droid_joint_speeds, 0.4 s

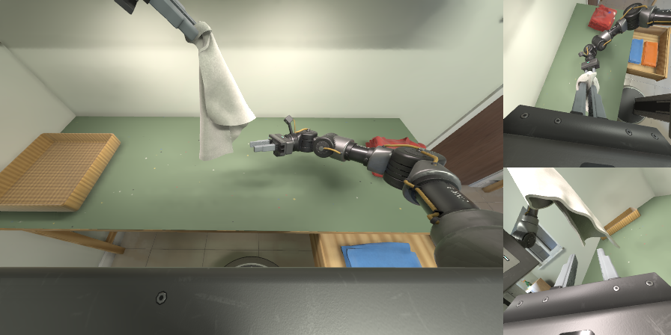R joints 62 29 -89 77 -2 59 -91, 530 -12 942, -25 96 12, 85 28 -45, 38. L joints 132 38 -88 102 -63 36 -90, 498 110 1285, 21 -60 -77, -98 -9 -19, 7. Torso joints 697. Base. Head 0 54. Camera 123 0 1383, 58 0 -81, 0 -100 0

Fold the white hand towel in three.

[-0.08, -0.25, -0.04, -0.38, 0.29, 0.41, -0.45, 0.66, 0.00, 0.00, 0.00, 0.00, 0.00, 0.00, 0.00, 0.94, 0.000, 0.000, 0.000, 0.000, 0.00, 0.00]
